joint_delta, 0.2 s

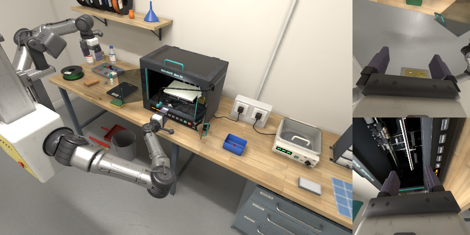R joints 47 69 -63 124 -22 -48 4, 562 -327 151, 100 6 -1, -1 0 -100, 60. L joints 130 27 -97 85 125 -104 60, 487 122 427, 0 0 -100, 0 -100 0, 94. Torso joints 223. Base. Camera -178 -821 897, 66 37 -65, 52 -85 5

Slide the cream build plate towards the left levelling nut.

R488512502515490495509500 L500500500499499499499500 B500500500
